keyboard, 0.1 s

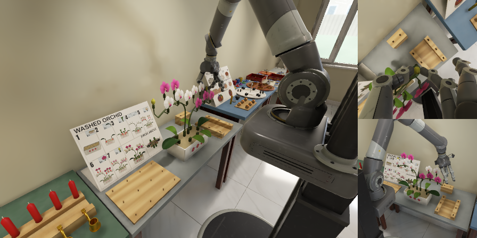R 186 332 1038, 1 98 21, 100 -3 9, 10, tips 0 -19 175, 30 95 176, 0 15 177, -30 94 176. Base. Camera 642, 1 48 88, 100 -3 0

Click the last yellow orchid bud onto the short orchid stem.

> f2 s1 x10
